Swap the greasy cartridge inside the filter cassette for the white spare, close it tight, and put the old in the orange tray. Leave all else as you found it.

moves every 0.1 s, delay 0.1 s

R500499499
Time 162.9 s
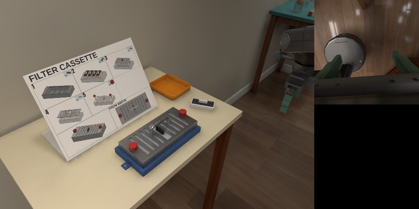C537 R615628425500600500568500573110e612520347

B504497500
B514489500
B527480500
B536474500
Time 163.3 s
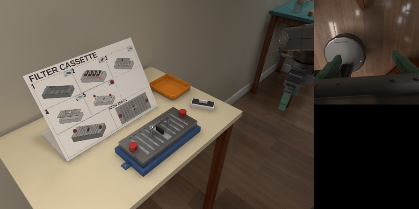C537 R615627430500600500568500573110e611520350

B538472500
B535474500
B526481500
B513490500
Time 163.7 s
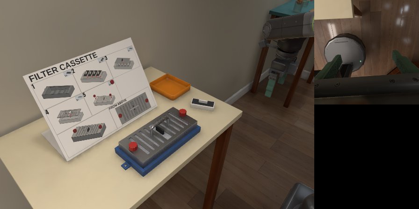C537 R611628450500600500568500573110e607520369

hold
hold
hold
R499501501
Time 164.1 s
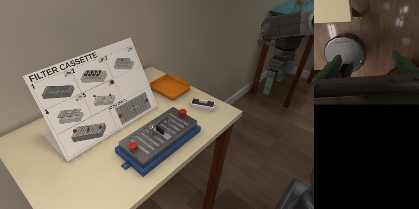C537 R611627451500600500568500573110e607520373

hold
hold
R489500496500510500495
R475500494500522500486
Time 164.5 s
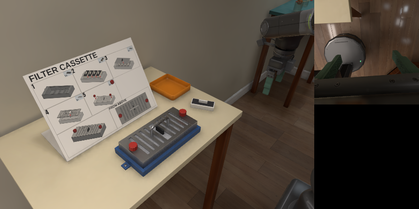C537 R610628452500600500570500572110e607520373

R461500491500534500500
R451501488500544500476
R446502486500549500500
R444502486500550500491
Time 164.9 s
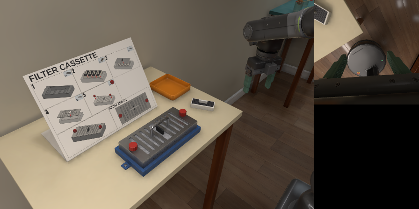C537 R591628448500600500597500523086e602520371

R443501487500551501500
R443501487500552501490
R444501487500551501500
R443501487500551501490
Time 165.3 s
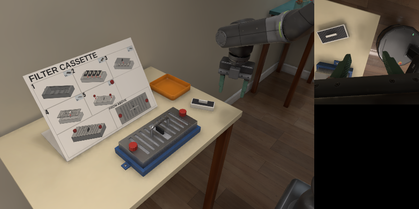C537 R569629443500600500590500456067e594520369

R443501487500552501500
R444502486500551500491
R444502487500551500500
R446502488500549501494
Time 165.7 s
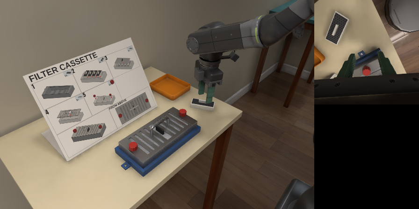C537 R544630438501600500532500405048e584523370

R456503490500540501500
R468504492500530501500
R483506495501517501500
R494507498500506501500
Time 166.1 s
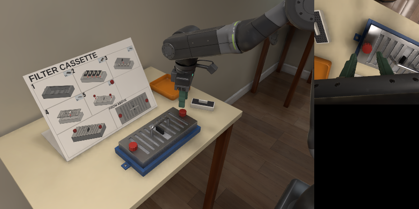C537 R523632433500600500468500405042e575526371

hold
R501501500500500500500
hold
hold
